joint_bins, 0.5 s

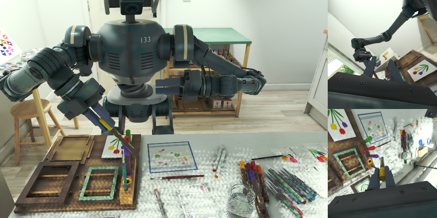R joints 78 26 -55 83 -83 89 -121, 517 -36 249, -2 58 -81, 8 81 58, 15. L joints 36 60 -31 118 146 -51 58, 385 107 298, 0 -100 -1, -56 1 -83, 34. Torso joints 310. Base. Camera 1084 92 601, -88 4 -48, 4 100 0

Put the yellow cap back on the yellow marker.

148 93 85 100 93 155 96 0 128 128 128 128 128 128 128 80 128 128 128 128
